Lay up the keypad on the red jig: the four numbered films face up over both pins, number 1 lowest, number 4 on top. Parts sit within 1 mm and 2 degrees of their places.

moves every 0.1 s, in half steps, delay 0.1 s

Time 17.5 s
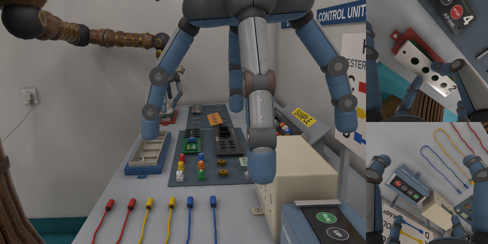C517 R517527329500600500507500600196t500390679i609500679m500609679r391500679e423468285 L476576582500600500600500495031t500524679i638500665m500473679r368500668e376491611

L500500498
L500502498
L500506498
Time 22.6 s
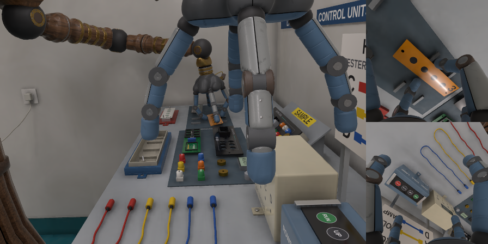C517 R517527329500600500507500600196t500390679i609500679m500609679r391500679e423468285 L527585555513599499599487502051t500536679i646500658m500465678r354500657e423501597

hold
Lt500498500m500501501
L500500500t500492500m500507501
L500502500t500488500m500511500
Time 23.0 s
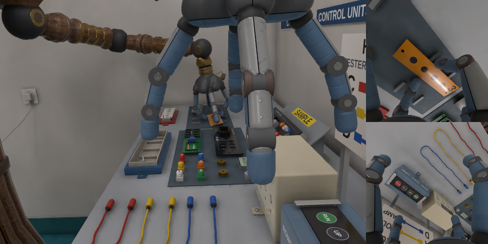C517 R517527329500600500507500600196t500390679i609500679m500609679r391500679e423468285 L527585555513599499599487502050t500535679i646500658m500465678r354500657e423500597

Lt500488500m500512500
L500500500t500497500m500503499
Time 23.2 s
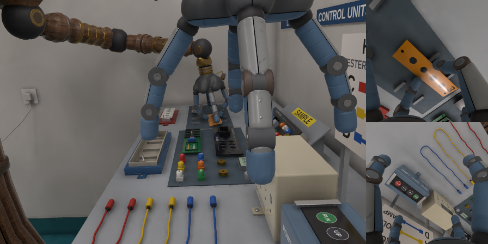C517 R517527329500600500507500600196t500390679i609500679m500609679r391500679e423468285 L527585555512599499599488502039t500529679i646500658m500470679r354500657e423501597

L498494500t500497498i497500503m500508497r503500503
L494480502t500500499i495500505r505500505
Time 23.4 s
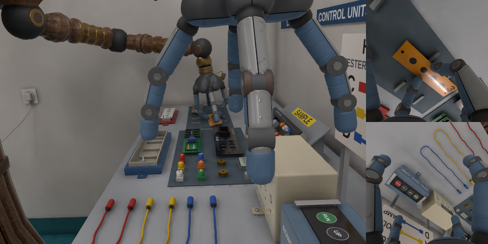C517 R517527329500600500507500600196t500390679i609500679m500609679r391500679e423468285 L527584555513599499599488502032t500523679i646500658m500471680r354500657e423500597

L486454507t500498499i494500505m500506498r507500506
L475438512i495500504r508500506
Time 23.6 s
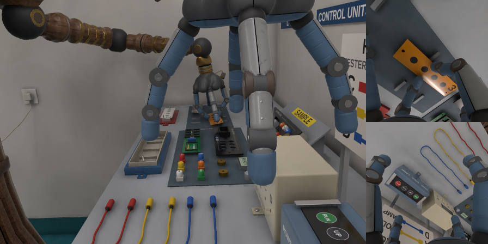C517 R518527329500600500507500600196t500390679i609500679m500609679r391500679e423468285 L527583555513599499599487502031t500525679i644500660m500474679r356500659e422500597

L453444522500500502500
L434462531500502504500i501500499r506500504e450472526
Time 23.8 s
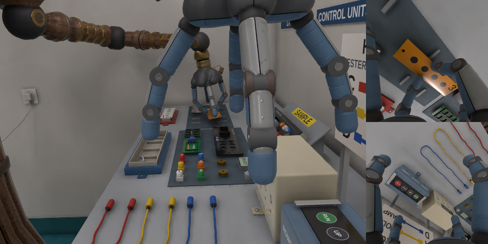C517 R518527329500600500507500600196t500390679i609500679m500609679r391500679e423468285 L524576557513599499599487502031t500525679i637500665m500474679r361500664e419496599

L421480540500504506500
L413494545501504510500
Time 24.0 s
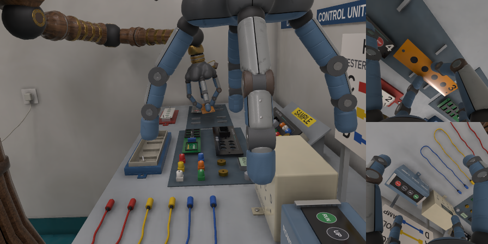C517 R517527329500600500507500600196t500390679i609500679m500609679r391500679e423468285 L517572560512599500599488501031t500525679i635500667m500475679r365500666e413493603

L411500545499504512500
L411500545499504510500e435486519
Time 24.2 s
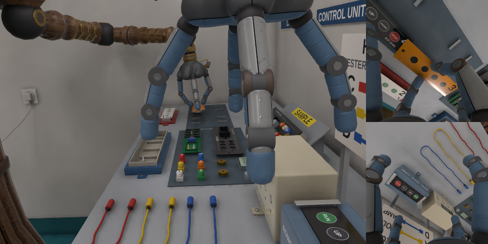C517 R517527329500600500507500600196t500390679i609500679m500609679r391500679e423468285 L507571565509600500600491500031t500525679i635500667m500475679r367500667e405492606

L409498545501504510500r501500501
L411498543501504510500
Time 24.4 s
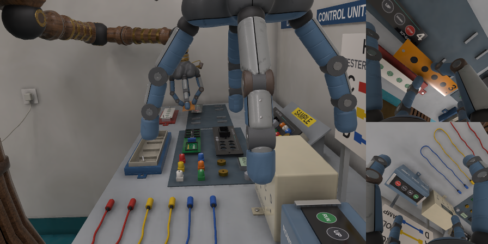C517 R517527329500600500507500600196t500390679i609500679m500609679r391500679e423469285 L498572570506600499600494498031t500525679i634500667m500475679r367500667e396491608

L417508540501504508500
L426516536
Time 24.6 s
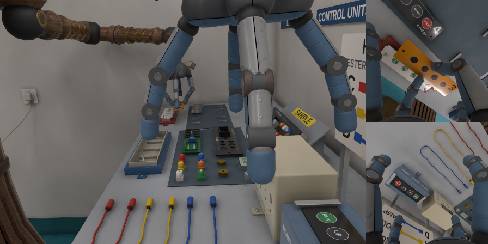C517 R517527329500600500507500600196t500390679i609500679m500609679r391500679e423469285 L488571575502600500600498496031t500525679i634500667m500475679r368500668e388490610

L450520524
L473520512
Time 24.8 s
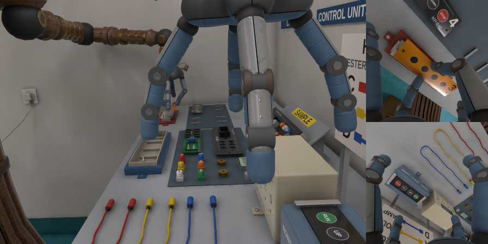C517 R517527329500600500507500600196t500390679i609500679m500609679r391500679e423469285 L479573579501600500600499495031t500525679i634500667m500475679r368500668e380490611

L488514505
hold
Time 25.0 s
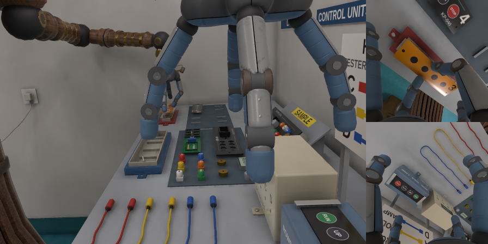C517 R517527329500600500508500600196t500390679i609500679m500609679r391500679e423469285 L476576581501600500600499495031t500525679i634500667m500475679r368500668e376492611

hold
hold
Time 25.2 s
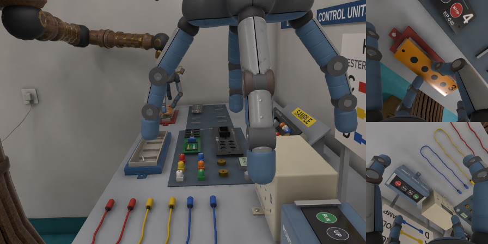C517 R517527329500600500508500600196t500390679i609500679m500609679r391500679e423469285 L476577581500600500600500495031t500525679i634500667m500474679r368500668e376492611

L498498498
L500502498
L500504498
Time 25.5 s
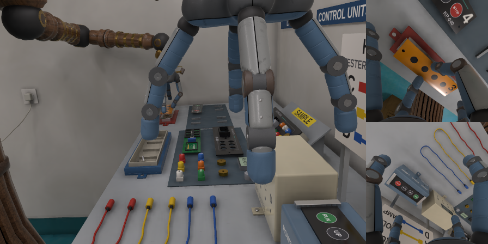C517 R517527329500600500507500600196t500390679i609500679m500609679r391500679e423469285 L476577581500600500600500496031t500525679i634500667m500474679r368500668e376492611

L498506500e508496499
L498506500e508498499
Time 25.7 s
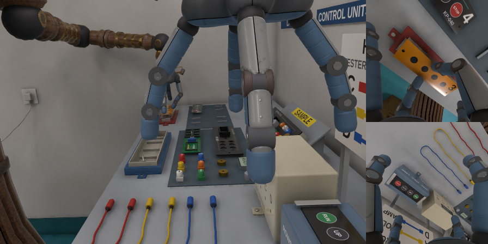C517 R517527329500600500507500600196t500390679i609500679m500609679r391500679e423469285 L476577581500600500600500496031t500525679i634500667m500474679r368500668e376492610

L498506498
L498508498
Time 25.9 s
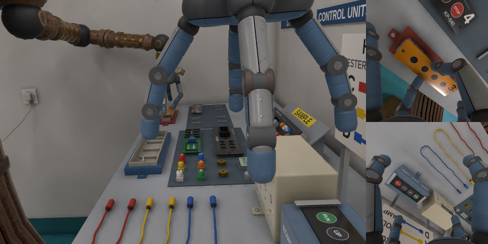C517 R517527329500600500507500600196t500390679i609500679m500609679r391500679e423468285 L476578581500600500600500496031t500525679i634500667m500474679r368500668e377492611

L498506500
L498504500
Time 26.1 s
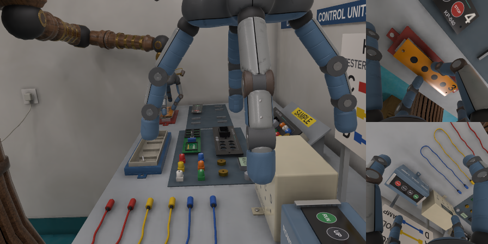C517 R517527329500600500507500600196t500390679i609500679m500609679r391500679e423468285 L476579581500600500600500496031t500525679i634500667m500474679r368500668e377493610

L498502498
hold
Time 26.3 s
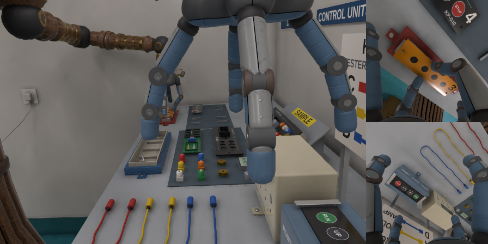C517 R517527329500600500507500600196t500390679i609500679m500609679r391500679e423468285 L476580581500600500600500495031t500525679i634500667m500474679r368500668e377493610

hold
hold
